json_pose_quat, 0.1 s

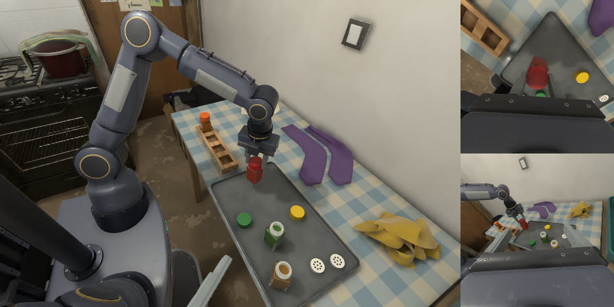R 319 -265 1166, 71 65 -28, 60 -76 -24, 110. L 494 110 964, 5 5 -100, 71 -71 0, 43. Base. Camera 264 -300 1453, 23 67 -70, 95 -32 1
{"right": {"position": [0.319, -0.265, 1.166], "rotation": [0.286, -0.776, -0.190, -0.529], "gripper": 0.110}, "left": {"position": [0.494, 0.110, 0.964], "rotation": [0.016, -0.923, -0.383, -0.033], "gripper": 0.043}, "base": [0.000, 0.000, 0.000]}

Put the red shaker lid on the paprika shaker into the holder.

{"right": {"rotation": [0.285, -0.776, -0.190, -0.529]}, "left": {"position": [0.476, 0.174, 0.965], "rotation": [0.015, -0.850, -0.525, -0.042], "gripper": 0.034}}
